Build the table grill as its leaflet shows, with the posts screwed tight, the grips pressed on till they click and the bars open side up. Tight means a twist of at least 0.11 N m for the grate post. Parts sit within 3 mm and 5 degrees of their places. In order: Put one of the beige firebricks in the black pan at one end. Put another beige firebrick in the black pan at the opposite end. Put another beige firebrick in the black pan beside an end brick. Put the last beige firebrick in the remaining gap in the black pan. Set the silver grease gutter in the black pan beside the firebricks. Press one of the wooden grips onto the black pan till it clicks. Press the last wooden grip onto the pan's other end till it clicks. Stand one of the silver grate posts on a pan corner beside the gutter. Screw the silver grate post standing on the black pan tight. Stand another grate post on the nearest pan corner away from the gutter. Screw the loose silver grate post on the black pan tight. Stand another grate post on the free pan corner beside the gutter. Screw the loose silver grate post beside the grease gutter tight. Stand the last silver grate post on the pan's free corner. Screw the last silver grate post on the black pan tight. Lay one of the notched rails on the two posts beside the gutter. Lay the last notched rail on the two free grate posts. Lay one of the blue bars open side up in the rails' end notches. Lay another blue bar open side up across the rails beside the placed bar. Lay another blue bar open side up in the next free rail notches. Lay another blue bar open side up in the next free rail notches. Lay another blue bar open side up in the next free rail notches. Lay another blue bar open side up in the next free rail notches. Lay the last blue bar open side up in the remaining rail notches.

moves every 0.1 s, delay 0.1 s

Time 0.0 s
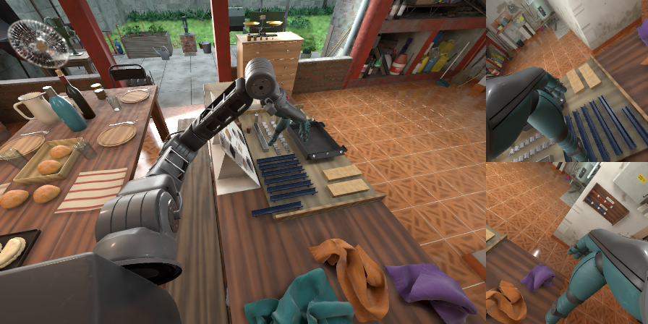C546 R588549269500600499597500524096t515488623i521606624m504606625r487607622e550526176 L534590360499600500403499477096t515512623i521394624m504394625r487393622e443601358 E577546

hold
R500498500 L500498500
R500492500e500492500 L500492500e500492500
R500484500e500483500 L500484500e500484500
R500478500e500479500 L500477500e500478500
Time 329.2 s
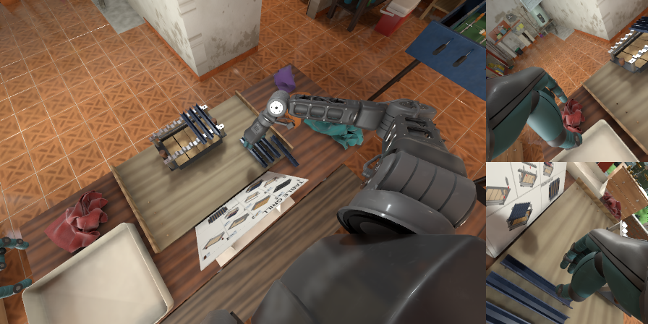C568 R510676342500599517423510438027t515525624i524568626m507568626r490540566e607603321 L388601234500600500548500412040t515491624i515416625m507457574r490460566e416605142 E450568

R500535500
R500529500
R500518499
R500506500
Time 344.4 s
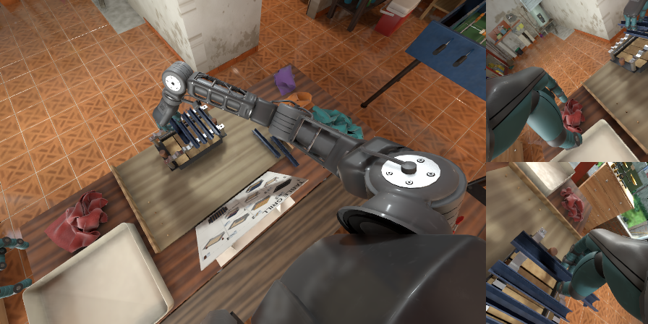C568 R427651348494597525423511438017t515530624i524563625m506563625r490542556e530612325 L388601234500600500548500412040t515491624i515416625m507457574r490460566e416605142 E450568

R500524500
R501511500
hold
hold
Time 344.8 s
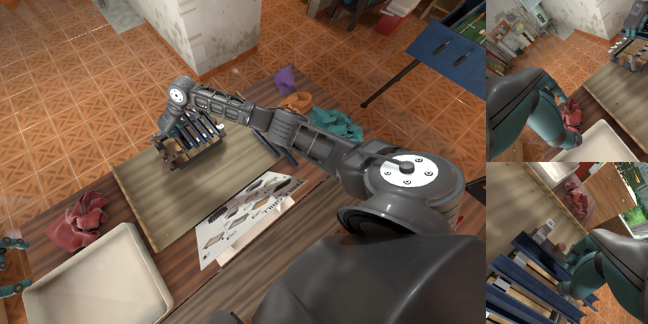C568 R427660348493597525422511438017t515530624i524563625m506563625r490542556e530613323 L388601234500600500548500412040t515491624i515416625m507457574r490460566e416605142 E450568

R500500500
R500501500500500501500
R500502499501500503500
R500504499501500504500
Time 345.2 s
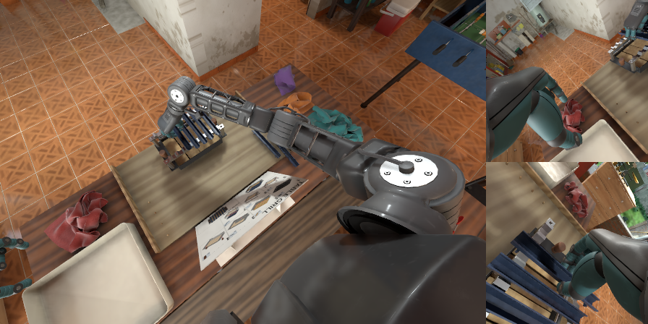C568 R427660348492596526422510438017t515530624i524563625m506563625r490542556e531614323 L388601234500600500548500412040t515491624i515416625m507457574r490460566e416605141 E450568

R500509500
R500512501
R500514500
R500511499t501512496i499494498m500495498
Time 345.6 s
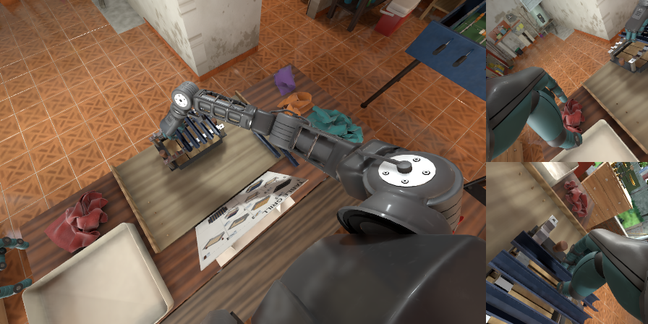C568 R427664348489596526422508438017t515530624i524563625m506563625r490542556e532616322 L388601234500600500548500412040t515491624i515416625m507457574r490460566e416605142 E450568

R499506499t500501500i500499500m500499500
R499502500t500498500i500502500m500502500
Rt500496500i500504500m500504500
hold
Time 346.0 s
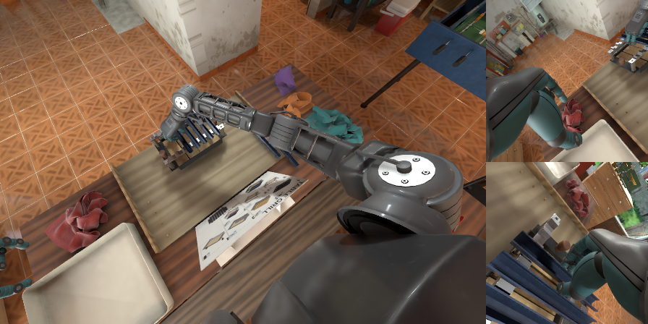C568 R426666347489596526422508438020t515529624i524564626m507564625r490542556e532616321 L388601234500600500548500412040t515491624i515416625m507457574r490460566e416605141 E450568

Rm500502500
hold
R501495501t500497501
R501481501
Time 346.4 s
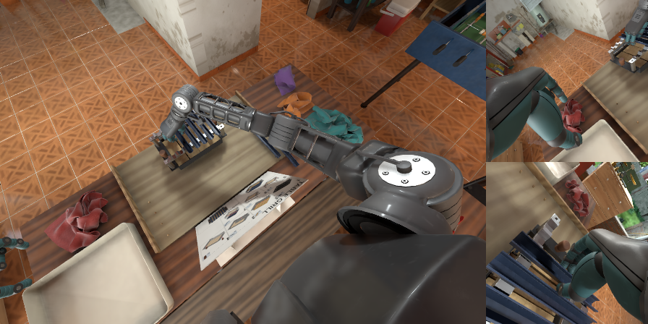C568 R426666347489596526422508438024t515528624i524567625m507567625r490542556e532616321 L388601234500600500548500412040t515491624i515416625m507457574r490460566e416605141 E450568

R502468501t500497501
R505461501t500499500r500499501
R514462501t500498500i500503500m500503500r500499505
R526468501r500498506
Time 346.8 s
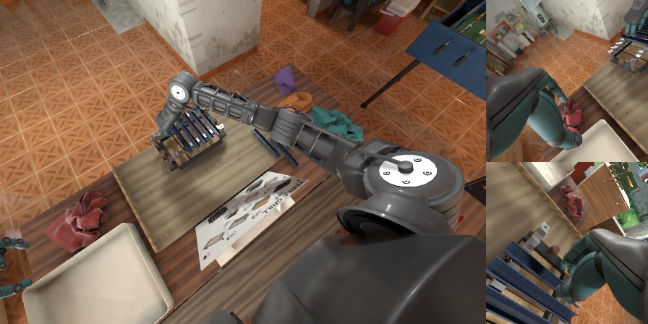C568 R428652347489596526422508438027t515525625i524567625m507567625r490542557e533614324 L388601234500600500548500412040t515491624i515416625m507457574r490460566e416605141 E450568

R538478502r500499506
R547489503499500499500r500499505
R551497504
R551501504
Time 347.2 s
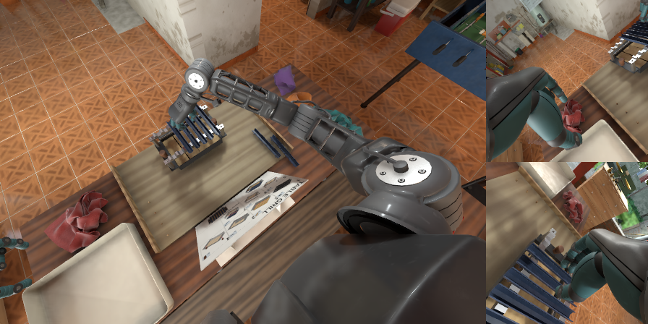C568 R445644349489596526422508438031t515523625i524570626m507570625r490540565e548614329 L388601234500600500548500412040t515491624i515416625m507457574r490460566e416605141 E450568

R551501504500499499500
R551501504
R551500504499500499500
R552500503
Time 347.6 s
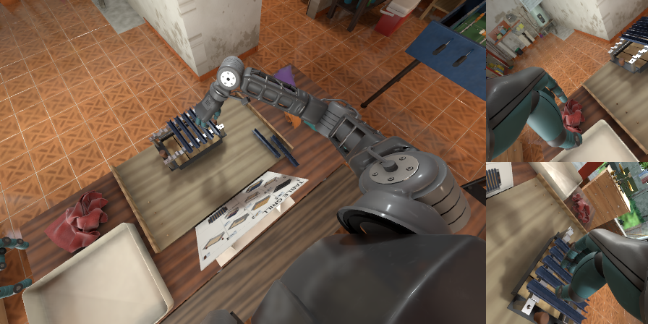C568 R468644351490596526422509438031t515523625i524570626m507570625r490540565e570613330 L388601234500600500548500412040t515491624i515416625m507457574r490460566e416605141 E450568

R552501504500500499500
R551501504
R550500504499500499500
R547500503
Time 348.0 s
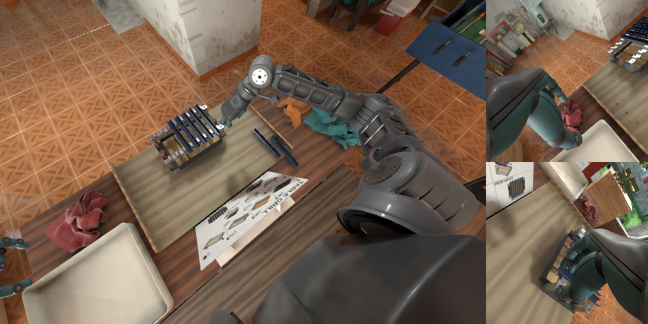C568 R491644352491596526422509438031t515523625i524570626m507570625r490540565e592605329 L388601234500600500548500412040t515491624i515416625m507457574r490460566e416605141 E450568

R545501503500500499500e535483485
R547502503e531502474
R549505502499500499500e527512469
R546513503499500498500
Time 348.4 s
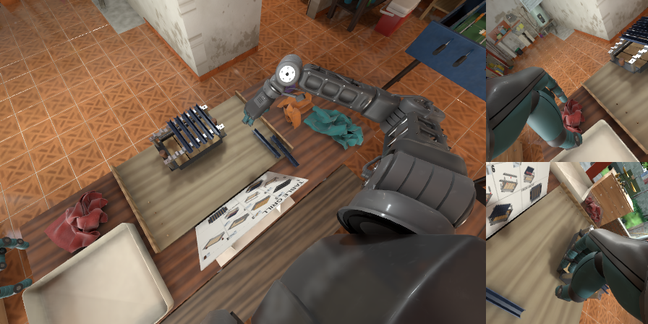C568 R514645354491596525423509437031t515523625i524570626m507570625r490540565e612600318 L388601234500600500548500412040t515491624i515416625m507457574r490460566e416605141 E450568

R538523503
R525531502
R514536501
R506538501
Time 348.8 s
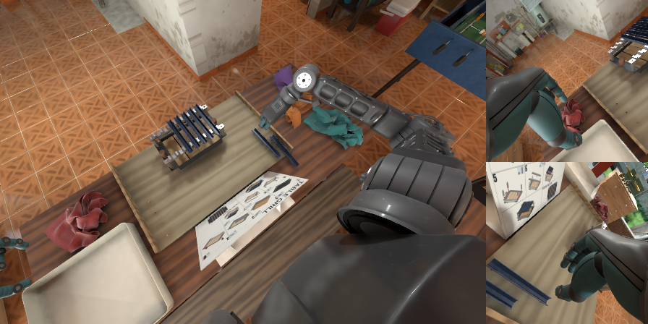C568 R525655355492597525423510438031t515523625i524570626m507570625r490540565e617604310 L388601234500600500548500412040t515491624i515416625m507457574r490460566e416605142 E450568

R502539500
R500539500
R500538500
R500538500
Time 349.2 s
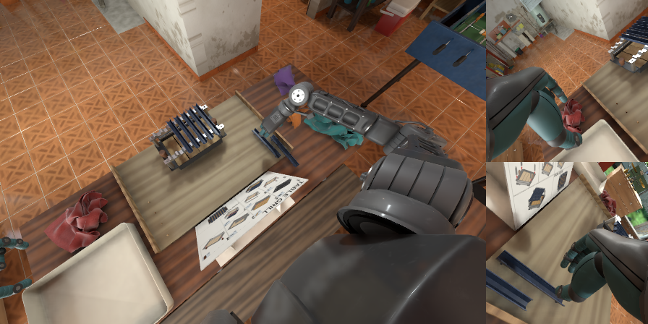C568 R526674355493597525423510438031t515523625i524570626m507570625r490540565e615610307 L388601234500600500548500412040t515491624i515416625m507457574r490460566e416605142 E450568

R500537499
R500533499
R500526500
R500514500
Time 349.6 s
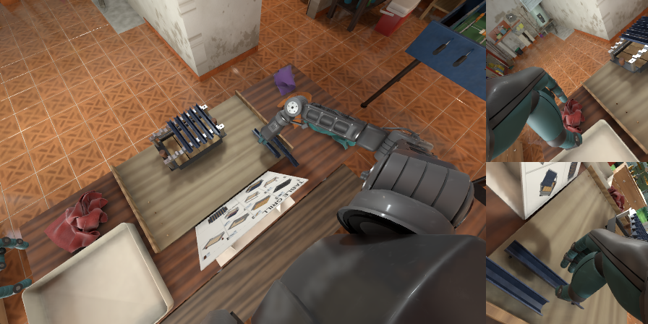C568 R526688355493597525423510438031t515523625i524570626m507570625r490540565e611615306 L388601234500600500548500412040t515491624i515416625m507457574r490460566e416605142 E450568

hold
hold
R500506500
R500512500
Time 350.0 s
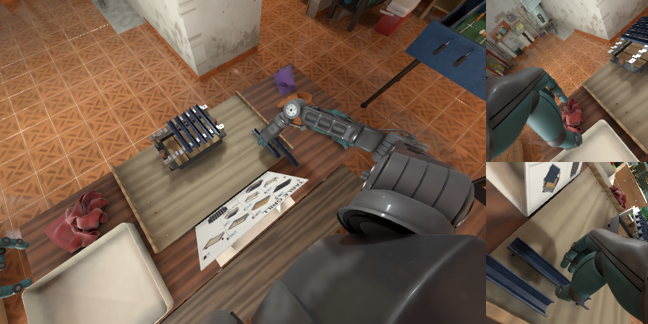C568 R526689355493597525423510438031t515523625i524570626m507570625r490540565e611615305 L388601234500600500548500412040t515491624i515416625m507457574r490460566e416605142 E450568

R499513500
R499512501
R500507501
hold
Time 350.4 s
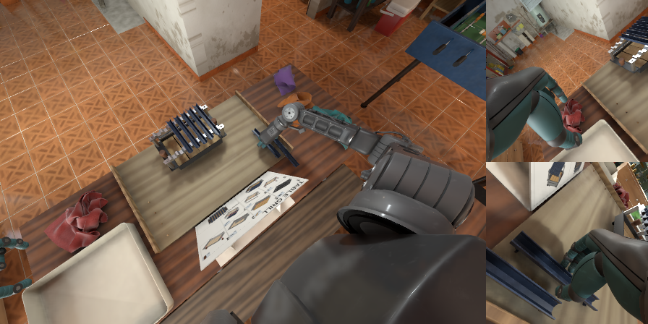C568 R526695355493597525423510438031t515523625i524570626m507570625r490540565e609618305 L388601234500600500548500412040t515491624i515416625m507457574r490460566e416605142 E450568

hold
Rt500507500i500494500m500494500
Ri500489500m500489500
Rt500506500i500494500m500495500
Rt500501499
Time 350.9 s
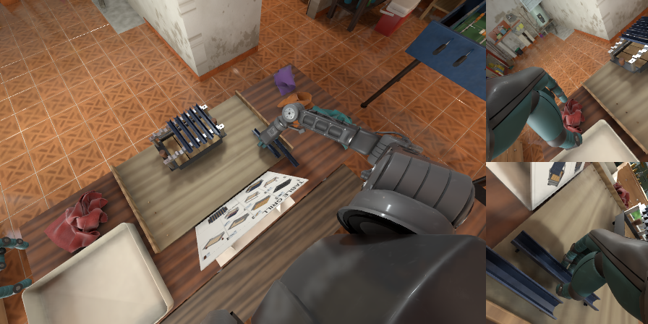C568 R526695355493597525423510438021t515528625i524565626m507565626r490540565e609618305 L388601234500600500548500412040t515491624i515416625m507457574r490460566e416605142 E450568

Rt501510497i499497498m499497498
Rt502518494i498492497m499493496r500500497
R500497500t502523493i498489497m499490496
R500485500t502521493r500500497
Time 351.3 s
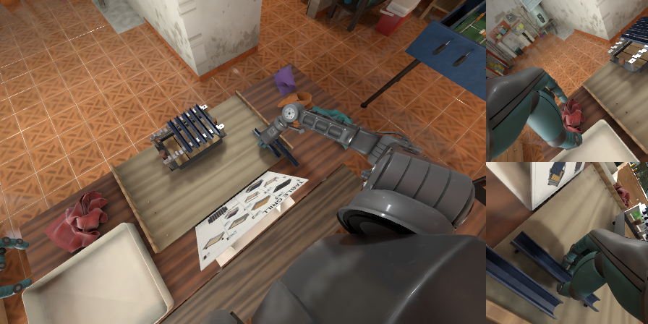C568 R526695355493597525423510438018t515530624i524564625m506563625r490540564e609618305 L388601234500600500548500412040t515491624i515416625m507457574r490460566e416605142 E450568

R500470500i499489496r500500497
R500460501m500490496
R500456501r500500497
R499455500
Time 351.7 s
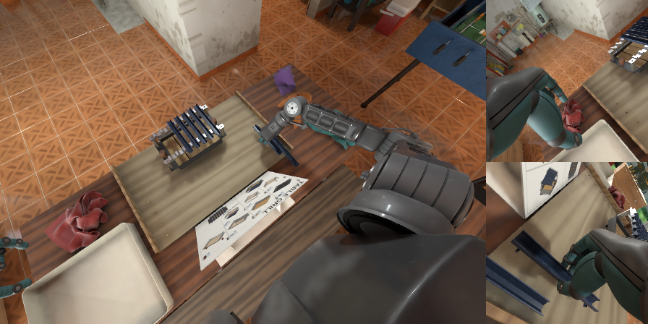C568 R526681355493596525423510438017t515531624i524563625m506563625r490540560e614611307 L388601234500600500548500412040t515491624i515416625m507457574r490460566e416605142 E450568

R499455500i498489497r500501497
R500455500
R500455500
R500456500r500501499
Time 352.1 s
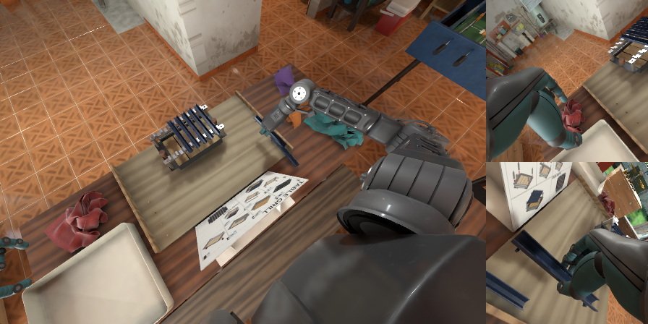C568 R526662355493596525423510438018t515531624i524563625m507563625r490541557e617606308 L388601234500600500548500412040t515491624i515416625m507457574r490460566e416605142 E450568

R498456500e503487507
R490459499
R480465499r499501499
R464478497
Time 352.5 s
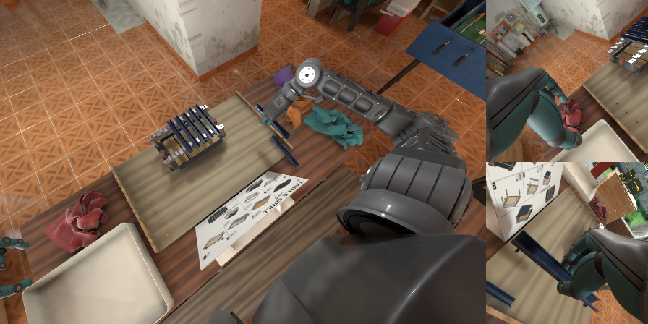C568 R523644355493596525423510438018t515531624i524563625m507563625r490542556e616600313 L388601234500600500548500412040t515491624i515416625m507457574r490460566e416605141 E450568

R453491495
R455498496
R463500497e479489523
R466500497e473517512
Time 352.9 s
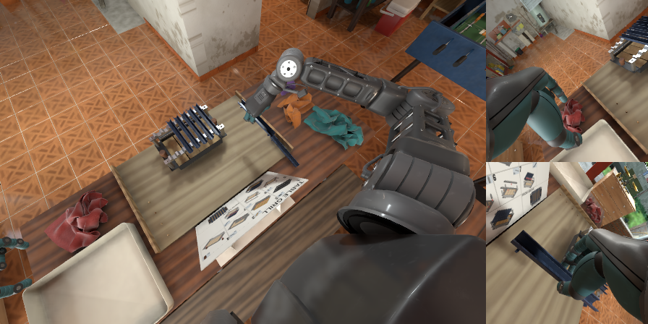C568 R507640353493597525423511437018t515531624i524563626m507563625r489543556e609592325 L388601234500600500548500412040t515491624i515416625m507457574r490460566e416605142 E450568

R458501496500501501500e462538507
R450500494e453539507
R446499494
R446499494
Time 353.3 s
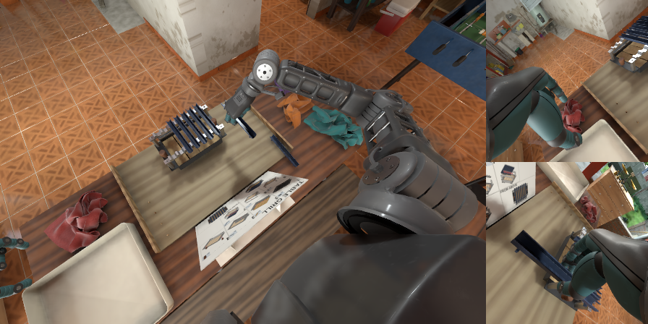C568 R486640351493597525422510438018t515531624i524563626m507563625r489543556e587606330 L388601234500600500548500412040t515491624i515416625m507457574r490460566e416605142 E450568

R447499494
R447499494
R447499494
R447499494
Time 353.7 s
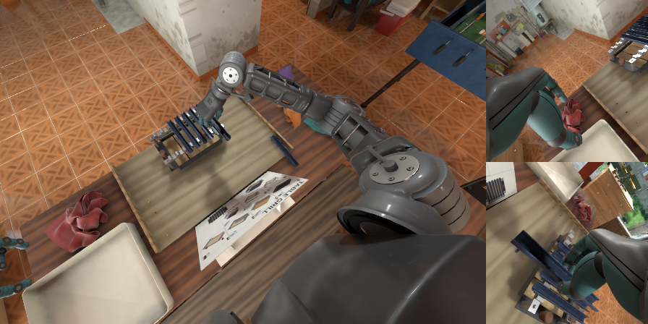C568 R466640348493597525422511438018t515531624i524563626m507563625r489543556e569612332 L388601234500600500548500412040t515491624i515416625m507457574r490460566e416605142 E450568

R447499494
R447499494
R447499494
R448500495
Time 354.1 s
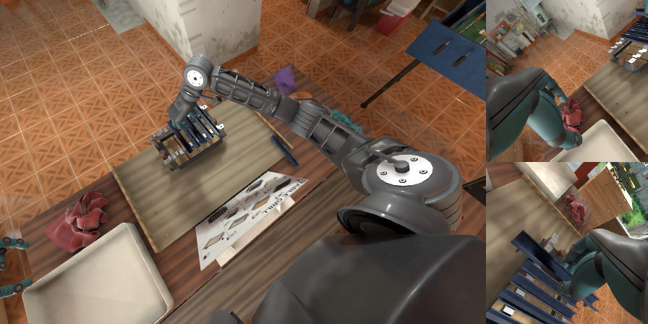C568 R442640345493597525422511438018t515531624i524563626m507563625r489543556e546612330 L388601234500600500548500412040t515491624i515416625m507457574r490460566e416605142 E450568

R455508495
R464518496
R479529498t501519494r500501500
R492536500
